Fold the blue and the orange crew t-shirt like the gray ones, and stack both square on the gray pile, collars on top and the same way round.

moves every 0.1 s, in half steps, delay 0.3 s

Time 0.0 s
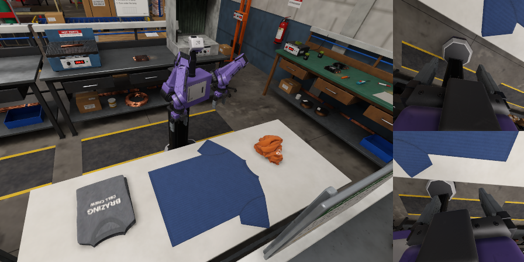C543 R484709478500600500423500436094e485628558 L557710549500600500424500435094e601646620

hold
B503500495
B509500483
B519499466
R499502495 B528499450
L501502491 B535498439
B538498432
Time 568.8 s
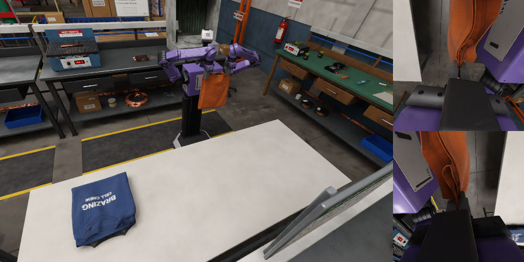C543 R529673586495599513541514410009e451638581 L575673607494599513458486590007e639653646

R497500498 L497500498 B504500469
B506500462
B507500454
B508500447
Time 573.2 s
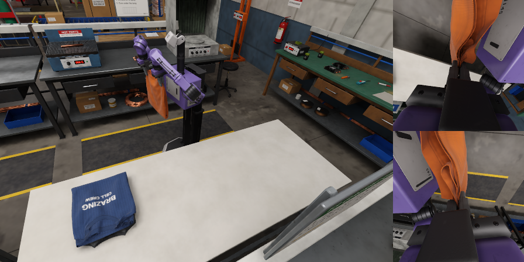C543 R414673587511599509424514436009e392638663 L446673548511599509576486563007e503653498

B571500500
B573500500
B575500500
B576500500
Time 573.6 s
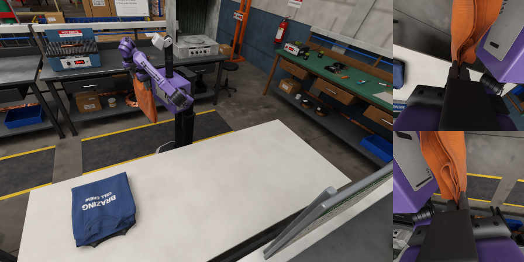C543 R393673569511599509424514436009e371638646 L425673531511599509576486563007e482653481

B577500500
B578500500
B578500499
B577500499
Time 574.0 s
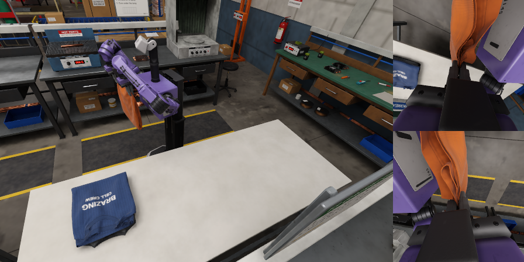C543 R368673549511599509424514436009e347638626 L400673511511599509576486563007e458653461

B576500500
R502500501 B575500500
B573500500
B571500500
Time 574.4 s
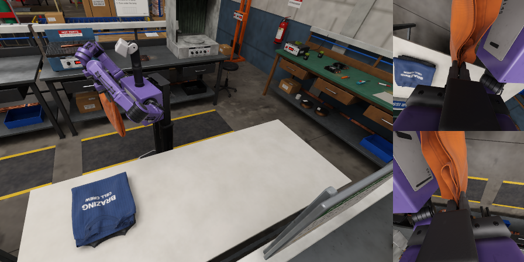C543 R343673529511599509424514437009e321638606 L375673490511599509576486563007e433653441

B568500500
L502498501 B566500500
B562500500
B559500500
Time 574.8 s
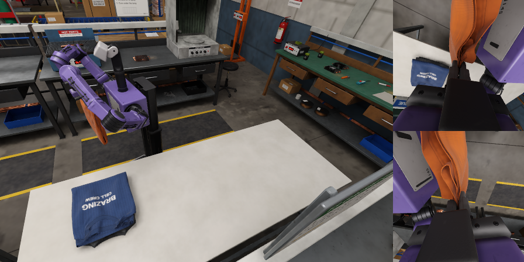C543 R320673509511599509424514437009e298638587 L351673471511599509576486563007e409653421

B555500499
B551500499
B546500500
B541500500
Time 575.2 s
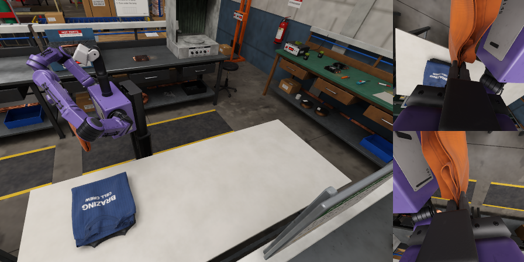C543 R300673493511599509424514437009e277638570 L331673455511599509576486563007e388653405

B536500500
B531500500
B525500500
B520500500
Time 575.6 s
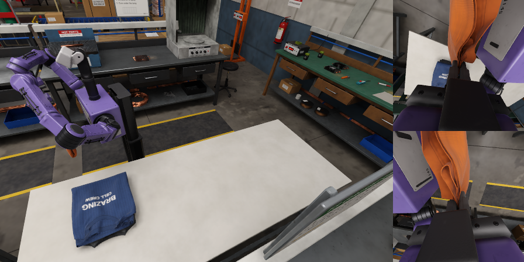C543 R285673481511599509424514437009e262638558 L317673443511599509576486563007e373653392

B514500500
B508500500
B503500500
B502500504
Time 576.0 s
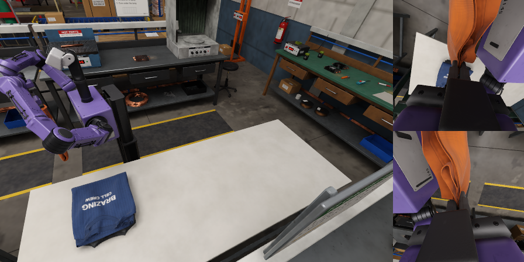C543 R277673475511599509424514437009e253638551 L309673437511599509576486563007e364653385

B503500511
B504500521
B506500530
R500500496502500501500 L500500496500498500500 B508500538
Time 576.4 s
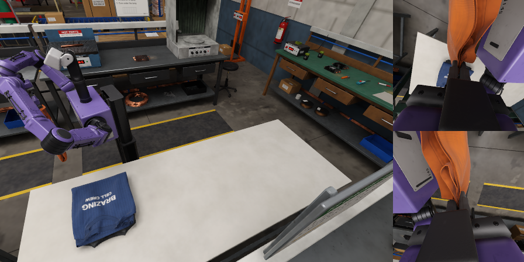C543 R277673474511599509425514436009e251638548 L309673436511599509575486564007e364653384

B509500545
B510500551
R501498498500500500500 B512500558
B514501564
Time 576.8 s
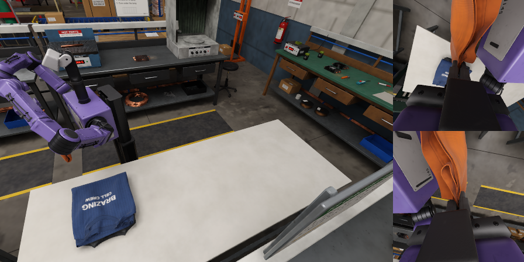C543 R277673464510599510432514428009e244638535 L313673429510599510568486572007e374653384

R499500497 B515501570
B516501574
L503500499 B516501578
B517501582
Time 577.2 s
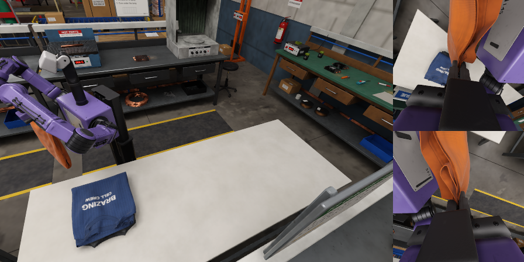C543 R281673450508599511444514419009e238638519 L322673422508599512556486582007e386653385

R503498502500498500500 B517501585
B518501587
B518501588
B519502589
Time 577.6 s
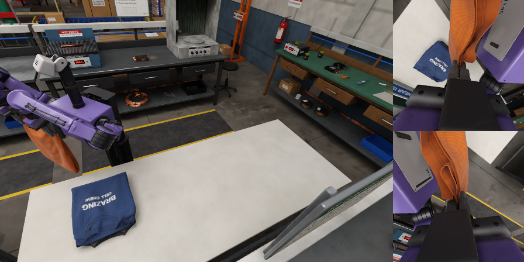C543 R289673431505599513463514408009e232638489 L335673413505599513536486592007e406653392

B519502589
B518502586
B517501583
B517501580
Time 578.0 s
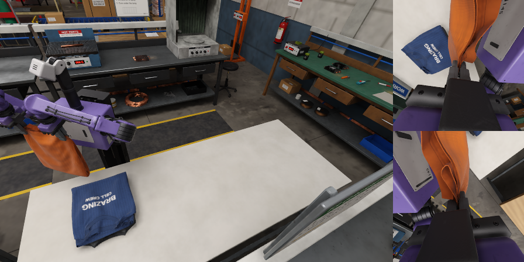C543 R303673413502599514488514402009e234638455 L353673407502599514512486598007e426653404

B516501577
B515501573
R500500500 B514501568
B513501562
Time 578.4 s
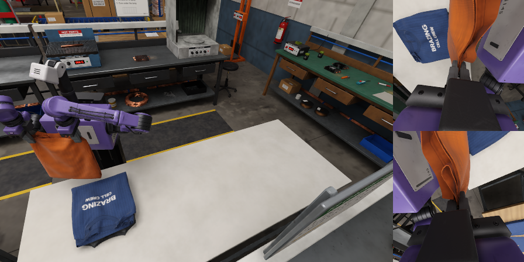C543 R321673400498599514512514402009e243638423 L370673405498599514489486598007e442653420

B512501555
B510501548
B509501541
R497500501 L497500501 B507501533
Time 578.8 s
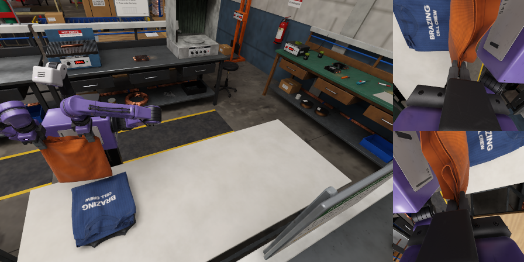C543 R337673392495599514530514406009e257638400 L384673407495599513470486594007e452653436

B506500525
B504500517
R497498501 B502500510
R497498501
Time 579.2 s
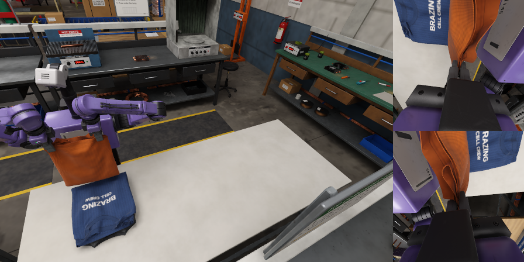C543 R347673389494599513542514410009e269638385 L393673410494599513459486590007e457653448

L497498501
hold
hold
R500500500500500500500
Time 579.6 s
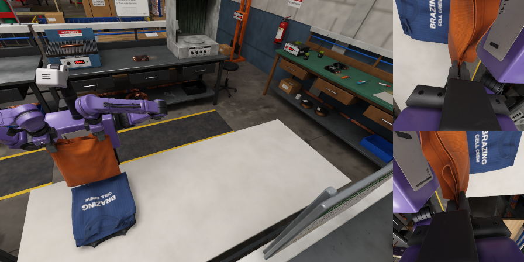C543 R349673389494599513543514411009e270638383 L394673410494599513457486589007e458653450

R500500500
hold
hold
hold
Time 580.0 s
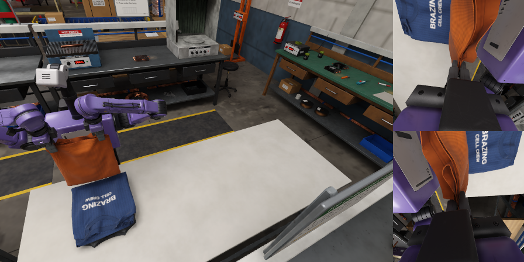C543 R348673389494599513543514411009e270638383 L393673410494599513457486589007e457653450

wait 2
R500504504 L499504506
R498508511502500501500 L498510511502500501500
R496518518503500502500 L496516518503500502500
R495524523 L497524524505502503500
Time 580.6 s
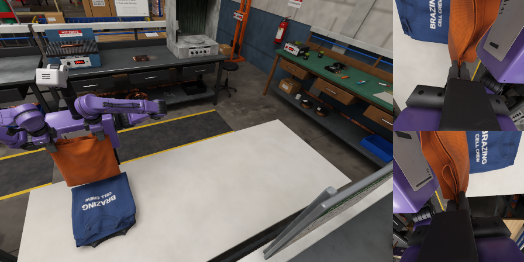C543 R348673389494599513543514411009e270638383 L393673410494599513457486589007e457653450

R495530523506502501500 L496528526506502501500
R496532521506502501500 L497532524506502501500
R499534518508502502500 L496534521508500502500
R499534513508500502500 L497536517508500502500
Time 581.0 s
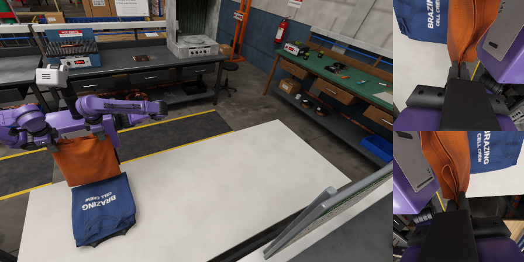C543 R348675391493599514543515411009e270638383 L393675412493599514457484589007e459655450

R501538510509500505500 L499538513510500503500
R500538507511500505500 L500538512511500505500
R501534505510500506500 L500534507510500506500
R501528503 L500528504
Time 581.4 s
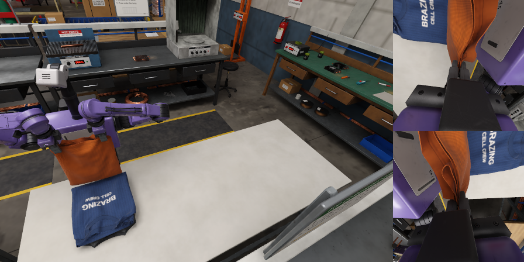C543 R347680394492598517541519411009e269640382 L392680416492598517458481589007e461658450

L499518502505500503500
R499510502
R499504502503500499500
L499500502
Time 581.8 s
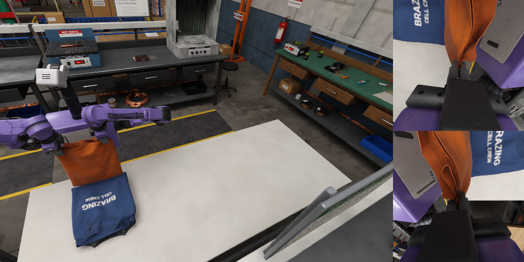C543 R348686395489597522541524412009e270641379 L392686417489597523459475588007e463662449

hold
hold
hold
hold
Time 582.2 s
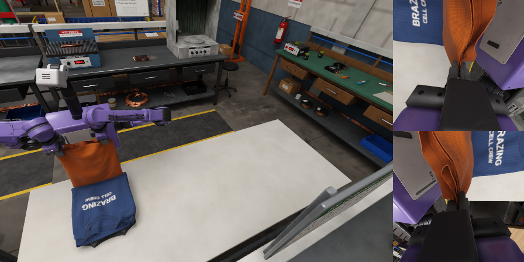C543 R348687395489597523541525412009e270641379 L392687417489597524459474588007e463663449

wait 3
R503502495 L504502493
R505506489502500501500 L507506488502500501500
R510512480505500503500 L512512477505500503500
R512518472507500504500e518512478 L514518469508500502500
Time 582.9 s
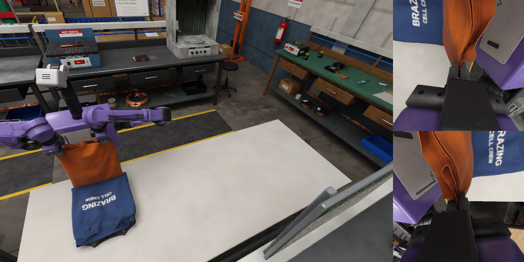C543 R348687395489597523541526412009e270641379 L392687417489597524459474588007e463663449

R515522467507498504500 L517524461508500502500
R516524463508498502500 L518526459508500502500
R516526463508500502500 L517528461507500504500
R516528463508500502500 L517528461507500504500
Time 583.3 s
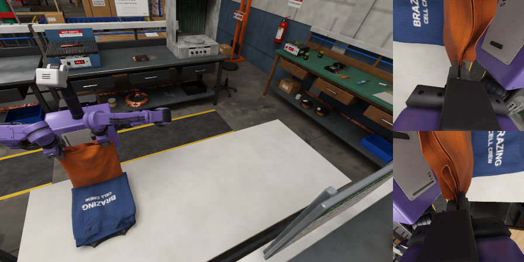C543 R349689392488596526540528413009e272642377 L394689414488596526460471587007e463664448

R517530464507500504500 L517530464507500504500
R517530464508500502500 L518530462506500501500
R516530463508500502500 L518530462506500501500
R516530463508500502500 L516530463508500502500
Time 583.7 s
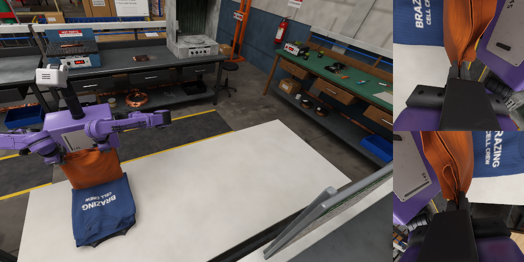C543 R351693386486595529540533414009e275644374 L397693408486594530460467586007e463665446

R516532463 L515532464507500504500
R516532463505500503500 L515532464507500504500
R515532464505500503500 L515532464505500503500
R515532464507500504500e523524477 L516532465505500503500
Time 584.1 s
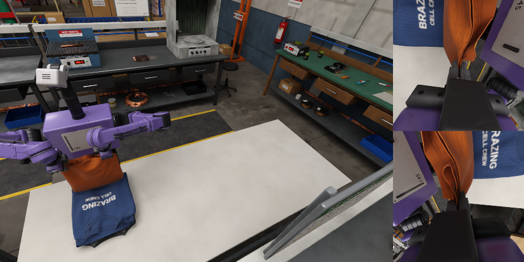C543 R354698380485593533539537416009e278647370 L399698402485593533461463584007e463667444

R515534464 L515534464506500501500
R515534464508500502500 L515534464506500501500
R515534464 L515534464506500501500
R514534466506500501500 L516534465505500503500
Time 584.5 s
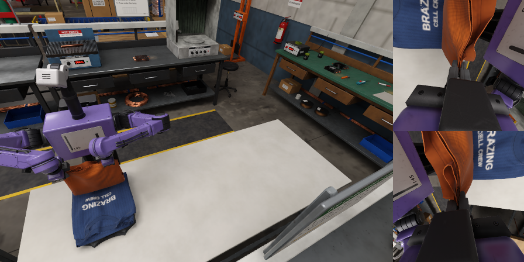C543 R356703375483592536538540417009e282649367 L402703396483592536462460583007e462669441

R515534467505500503500 L515534467505500503500
R515536467507500504500 L515534467505500503500
R515536467 L514536466506500501500
R514536466508500502500 L514536466506498501500
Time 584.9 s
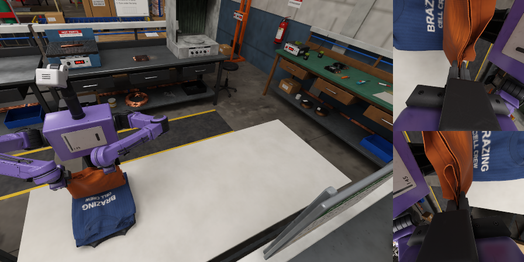C543 R359708369482590539538543418009e286653364 L404708391482590539462457582007e461670438

R514534466506500501500 L514536466505498503500
R514536466506500501500 L514536466505500503500
R514536469505500503500 L515536467505500503500
R514536469505500503500 L514536469505500503500
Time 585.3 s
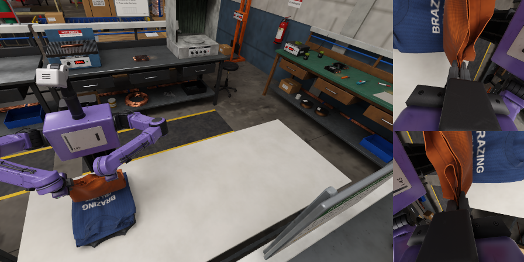C543 R361714363480588543537547420009e291657361 L406714385480588543463453580007e459673434

R513536468 L515536467505500503500
R513536468504500500500e525532485 L514536469
R513538468504500500500e525534485 L513536468504500500500
R514538469506500501500e529534487 L513536468504500500500
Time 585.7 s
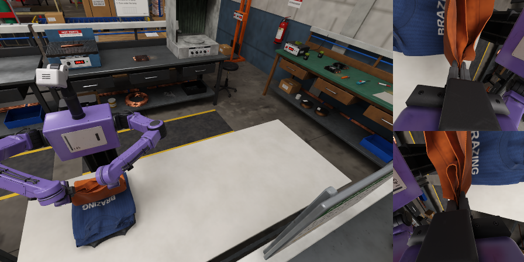C543 R363719359479587545536549421009e295660360 L408719381479587545463450579007e458674431

R514538469e530530490 L513538468504500500500
R513536471503500502500e531530491 L514538469503500502500
R513536471503500502500 L514538469503500502500
R512538470503500502500 L514538469503500502500
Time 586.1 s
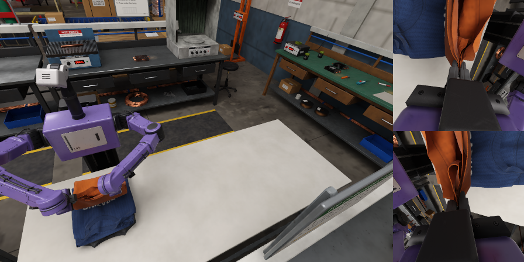C543 R365725354479586547536552422009e299665358 L410725376478586547464448578007e455676428

R512538470505500503500 L513538468503500502500
R510538471 L513538471505500503500
R510534476503500502500 L511532474
R509526482 L510526480
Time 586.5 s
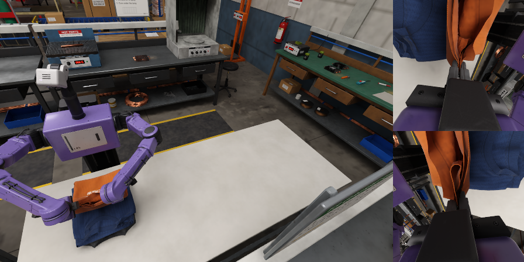C543 R367730349478584549535554423009e304669356 L413731371477584549464446576007e452679424

R505516489502498501500 L506516487
hold
hold
hold
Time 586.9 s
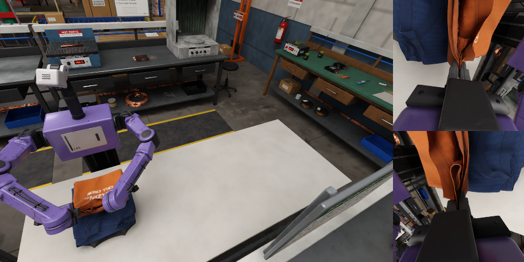C543 R369736346477583550535555424009e308673356 L414736367476583551465444575007e449681420

R500500500
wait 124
R502506497 L502506497502500501500
R503512490503500499500 L502512492
R507522485 L507522485
R508528479504500500500 L508530479503500499500
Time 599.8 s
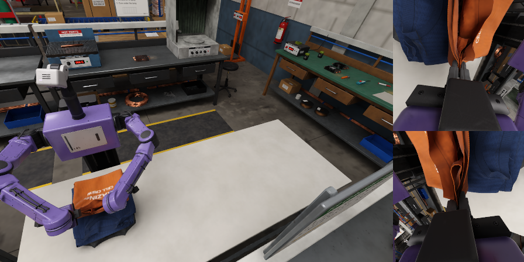C543 R369736345476583550535556425009e309674356 L415736366476583550465444575007e448682419

R510534476 L510536476504500500500
R511538474 L510538476
R512540477502500501500 L510538476
R510540476502500501500 L512538477502500501500
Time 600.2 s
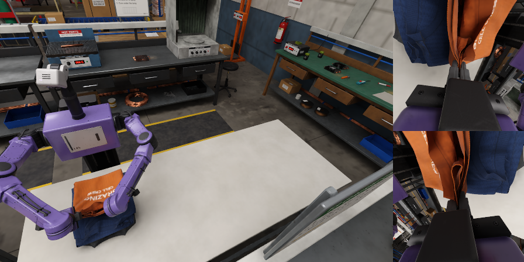C543 R370739343476582551535557425009e312677356 L416740364476582551466443575007e446683418

R509540477503500502500 L510540476502500501500
R509538477 L509540477502500501500
R509540477 L509540477502500501500
R509540477502500501500 L509540477502500501500
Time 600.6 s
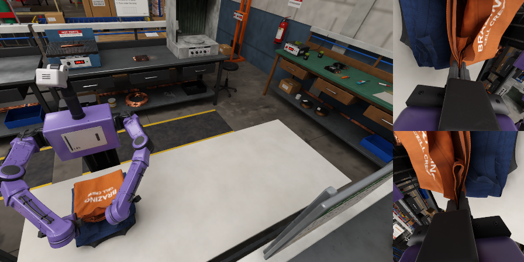C543 R372745339476582552535558426009e317682356 L417745360476581553466442574007e442687414

R508542479502500501500 L509540477502500501500
R508540479502500501500 L508540479502500501500
R508536484502500501500 L506536483
R506530487502500501500 L506530487502500501500
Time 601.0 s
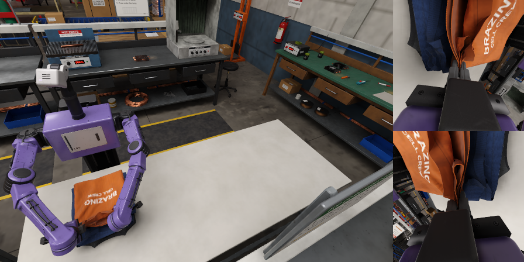C543 R373751335475581554534559427009e323689358 L419752357475580554466441573007e436691410

L502518492
R502510497
hold
hold
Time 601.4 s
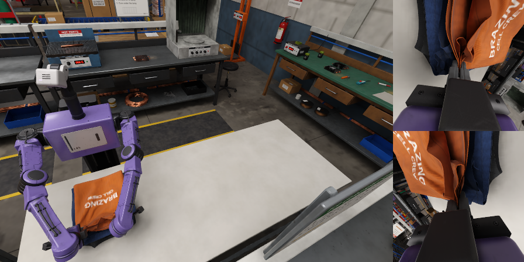C543 R374757333475580554534560427009e330697362 L420757354474580555467440572007e428697407

hold
hold
hold
hold
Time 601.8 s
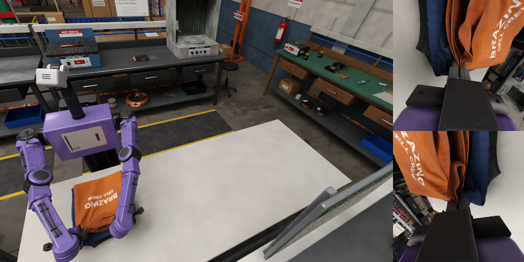C543 R375758332475580554534560427009e333700364 L420758354474580555467440572007e425699406

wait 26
R499498502500500500510 L500500500500500500504
R498498503500500500508 L499498502500500500510
R497496505 L498496503
R497496505500500500505 L497494505500500500505
R497494505 L497494505
R497494505500500500509 L499496506500500500506
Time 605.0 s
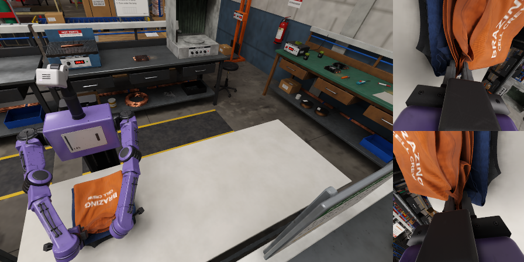C543 R375758333475580554534560428017e332699363 L420758354474580555467440572017e425699406

R497494505 L499496506
R497496505 L499496506
hold
R499498502 L499498502498500499500
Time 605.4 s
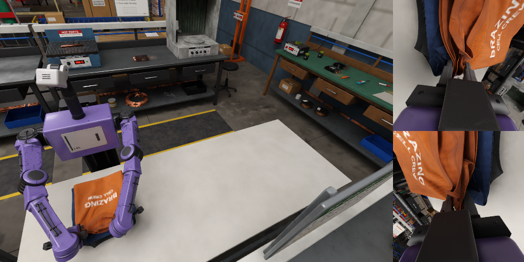C543 R374757333475580554534560427028e330697361 L419757354474580555467440572029e427698407

R503494495497500498500 L502496497497500498500
R506492490493500496500 L505492489493500496500
R511488478487500494500 L509488477487500494500
R513484471484500492500 L513484471484500492500
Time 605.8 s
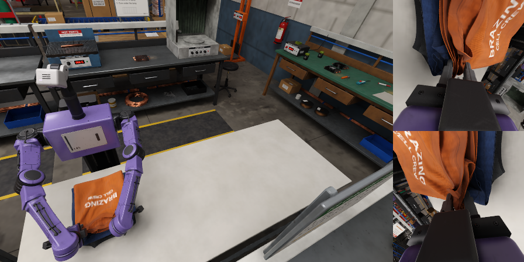C543 R374756334475580554534560427028e328695360 L419757355474580555467440572028e429696407

R517484464480500490500 L516484465480500490500
R519484460478500489500 L519484460478500489500
R520486459477500491500 L519486458478500489500
R520488456477500491500 L520488456477500491500
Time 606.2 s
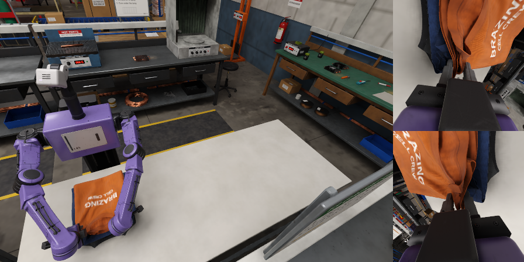C543 R375755331477583550535555424028e328694360 L420755352477583550465444575028e430695407

R518488459476500490500 L518488459477500491500
R517486461477500488500 L518486462476500490500
R516478465477500488500 L516478465477500488500
R514470469478500489500e477468491 L514470469477500488500
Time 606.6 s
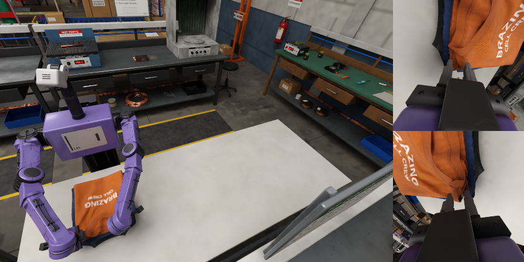C543 R378753325481589541538545419028e329692361 L423753346481589541462455581028e429693407

R511462474478500489500 L511460474478500489500
R510456480478500489500 L508456479477500491500
R506454487482500491500 L506454487481500493500
R504454493484500492500 L504454493484500492500
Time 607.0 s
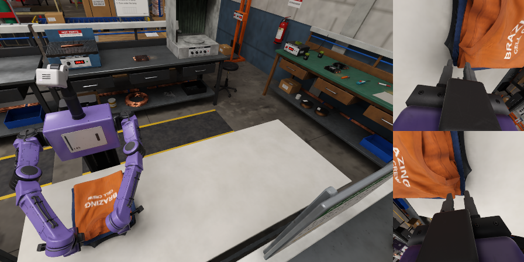C543 R380750319486595529540532414028e327688360 L426750341487594530460467586028e431691408

R501454498487500494500 L501454498487500494500
R500454500489500495500 L500454500489500495500
R498454503490500497500 L499454502490500497500
R497454505493500496500 L497454505492500498500
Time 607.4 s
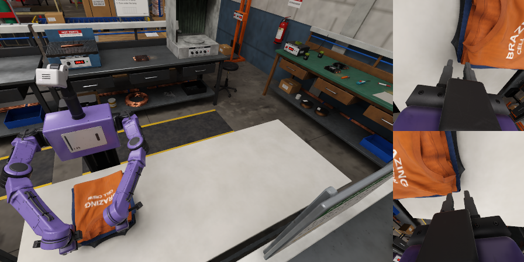C543 R382743317491598520541522411028e322680359 L427743338491598520459478589028e437685411

R497452510493500496500 L497454510493500496500
R494454513493500496500 L494454513493500496500
R494458513492500498500 L494460513493500496500
R494468513 L493466512
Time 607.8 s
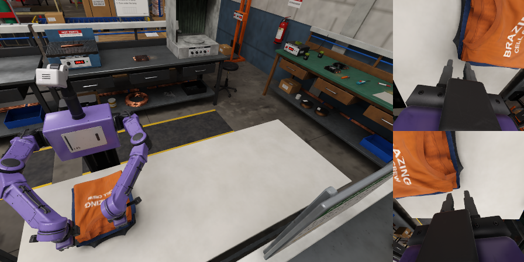C543 R381736317493599514542515410028e318674359 L427737338493599514458484590028e440681414

R497478510497500498500 L495478509
hold
hold
hold
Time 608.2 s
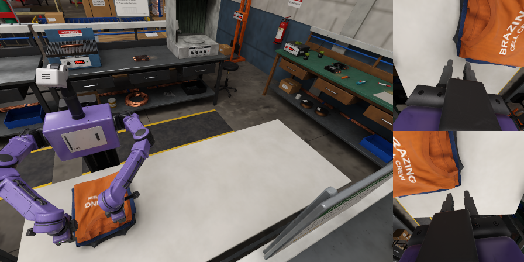C543 R381730319495599510542511410028e314668360 L426730340495599510458489590028e443677417

hold
R491490511498500499504 L498490515498500499504
R481478524498500499513e463478499 L495480532497500498512
R465462542496500500500e437460504 L490464555
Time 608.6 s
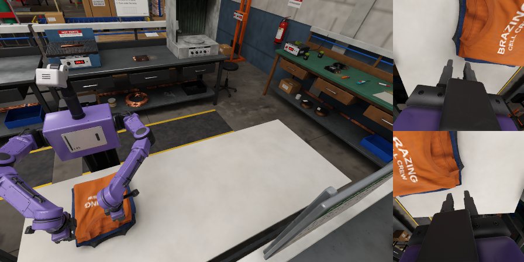C543 R380728319496599509542510410028e313667360 L426729340496599510458489590028e444676418

R454450561496500500508 L486450573494500499508
R446444570494500499500 L482444587494500499500
R442442577495500497508 L481442594494500499509
R441446579495500497500 L478446597495500497500
